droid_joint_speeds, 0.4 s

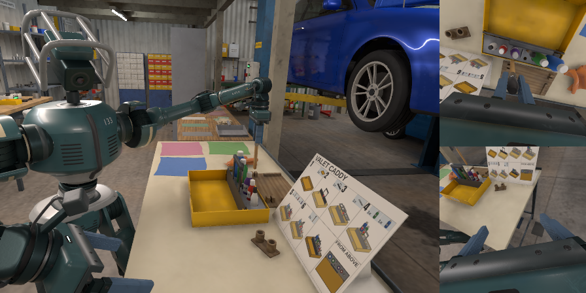R joints 87 41 -71 59 128 -78 -64, 612 -188 271, 14 81 -58, 99 -16 0, 110. L joints 131 74 -112 80 -82 109 54, 416 514 291, 0 0 -100, -75 66 0, 21. Torso joints 407. Base. Camera 937 -367 588, -59 74 -31, 77 64 4

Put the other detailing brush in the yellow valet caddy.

[0.00, 0.00, 0.00, 0.00, 0.00, 0.00, 0.00, 0.00, 0.04, 0.34, 0.03, 0.12, -0.20, 0.06, -0.21, 0.85, 0.000, 0.000, 0.000, 0.000]
